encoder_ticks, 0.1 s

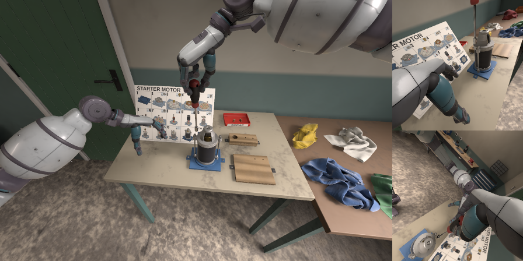R joints 126 33 -86 98 125 -70 -48, 641 49 385, 7 2 -100, -35 94 0, 10, tips 18 37 152, 23 79 154, 9 56 79. L joints 49 56 -22 116 80 -70 5, 618 244 126, -18 -25 -95, -81 58 1, 111, tips 21 8 153, 34 -123 155, 9 -124 154. Torso joints 465. Base. Camera 206 7 610, 72 7 -69, 9 -100 0
3481,2420,1071,3159,3465,1251,1499,10,18,37,152,23,79,154,9,56,79,2608,2688,1794,3363,2953,1246,2110,111,21,8,153,34,-123,155,9,-124,154,465,0,0,2048

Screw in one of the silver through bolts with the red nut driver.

3446,2372,1107,3085,3527,1114,1304,0,26,79,134,31,38,135,9,56,79,2605,2688,1794,3363,2953,1248,2110,111,21,7,153,33,-124,155,9,-124,154,466,0,0,2048
